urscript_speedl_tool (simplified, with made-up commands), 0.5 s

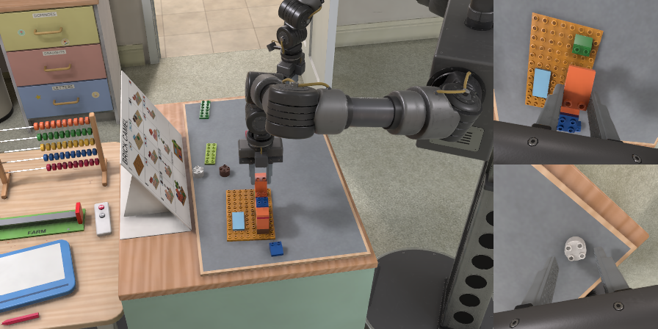R 120 1172 1732, 0 100 0, 51 0 86, 48. L 14 1105 1219, 0 100 0, 100 0 4, 31. Base. Camera 2035, -1 65 76, 100 2 0

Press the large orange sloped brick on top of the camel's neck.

right: speedl(in_tool([0.000, 0.000, 0.000, 0.00, 0.00, 0.00]), a=5)
right: rq_move(145)
left: speedl(in_tool([0.000, 0.000, -0.008, 0.00, 0.00, 0.00]), a=5)
left: rq_move(154)
set_base([0.000, 0.000, 0.000])
